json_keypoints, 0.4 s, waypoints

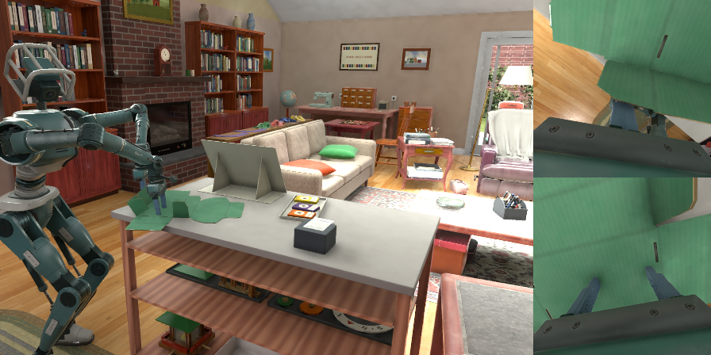R 528 -34 16, 11 0 -99, 2 -100 0, 80. L 382 164 27, 0 1 -100, 2 -100 -1, 0. Base. Camera 1057 -1676 608, -4 97 -26, 100 5 2
{"right": {"points": [515.7, -34.2, 135.0, 527.6, 16.3, 15.7, 529.3, -83.9, 15.6]}, "left": {"points": [381.8, 162.8, 147.1, 381.8, 154.4, 27.0, 381.3, 174.4, 27.2]}, "base": [0.0, 0.0, 0.000]}

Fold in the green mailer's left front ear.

{"right": {"points": [516.3, -34.7, 117.1, 527.6, 16.1, -2.1, 529.4, -84.0, -2.5]}, "left": {"points": [427.9, 175.9, 145.8, 427.4, 164.3, 26.0, 426.9, 184.3, 25.7]}, "base": [-0.1, 0.0, 0.000]}
